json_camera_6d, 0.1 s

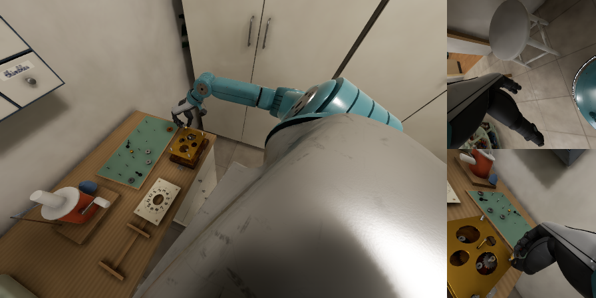R -176 -111 671, -4 56 83, -100 -9 1, 13, tips 14 31 124, 24 60 126, 6 59 125. L -203 670 456, 58 65 48, 81 -52 -27, 96, tips 15 12 123, 21 -106 124, 4 -106 125. Base. Camera 1363, 0 -56 -83
{"right": {"position": [-0.176, -0.111, 0.671], "rotation": [-0.084, 0.824, -0.561, -0.996, -0.094, 0.011], "gripper": 0.013, "thumb": [0.014, 0.031, 0.124], "index": [0.024, 0.060, 0.126], "middle": [0.006, 0.059, 0.125]}, "left": {"position": [-0.203, 0.670, 0.456], "rotation": [-0.074, -0.550, 0.832, 0.810, -0.519, -0.271], "gripper": 0.096, "thumb": [0.015, 0.012, 0.123], "index": [0.021, -0.106, 0.124], "middle": [0.004, -0.106, 0.125]}, "base": [0.000, 0.000, 0.000]}

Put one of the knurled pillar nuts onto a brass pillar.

{"right": {"position": [-0.176, -0.108, 0.676], "rotation": [-0.084, 0.823, -0.561, -0.996, -0.093, 0.012], "gripper": 0.001, "thumb": [0.017, 0.046, 0.119], "index": [0.022, 0.051, 0.123], "middle": [0.005, 0.054, 0.123]}, "left": {"position": [-0.203, 0.670, 0.456], "rotation": [-0.074, -0.550, 0.832, 0.810, -0.519, -0.271], "gripper": 0.096, "thumb": [0.015, 0.012, 0.123], "index": [0.021, -0.106, 0.124], "middle": [0.004, -0.106, 0.125]}, "base": [0.000, 0.000, 0.000]}
